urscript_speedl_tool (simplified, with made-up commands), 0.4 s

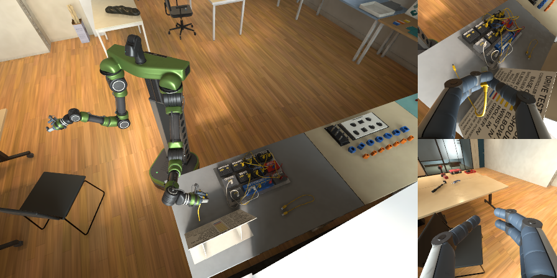R -1173 1171 1010, -92 34 21, 19 -8 98, 25, tips 0 -21 146, 12 20 147, -12 20 147. L -40 1188 476, 49 76 44, 82 -21 -54, 0, tips 0 7 143, 12 1 140, -12 -16 147. Base. Camera 1520, -1 80 60, 100 1 0

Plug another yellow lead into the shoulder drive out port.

right: speedl(in_tool([0.000, 0.000, 0.000, 0.00, 0.00, 0.00]), a=5)
right: rq_move(205)
right: set_thumb([0.000, 0.000, 0.000])
right: set_index([0.000, 0.000, 0.000])
right: set_middle([0.000, 0.000, 0.000])
left: speedl(in_tool([0.108, 0.037, -0.162, -0.13, -0.22, -0.34]), a=5)
left: rq_move(255)
left: set_thumb([0.000, 0.002, 0.003])
left: set_index([0.000, 0.000, 0.000])
left: set_middle([0.000, 0.002, -0.003])
set_base([0.000, 0.000, 0.000])
